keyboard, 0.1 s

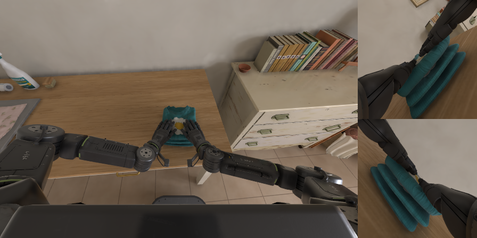R 56 582 297, -14 91 39, -30 -41 86, 24, tips 47 87 63, 22 118 85, 4 129 85, -15 122 82, -33 103 72. L -58 581 299, 15 91 39, -32 42 -85, 25, tips 46 -87 63, 22 -120 81, 4 -129 86, -15 -121 82, -33 -103 72. Base. Head 0 54. Camera 1403, 0 81 58, 100 0 0

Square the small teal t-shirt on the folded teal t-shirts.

R> f3 x1 L> f2
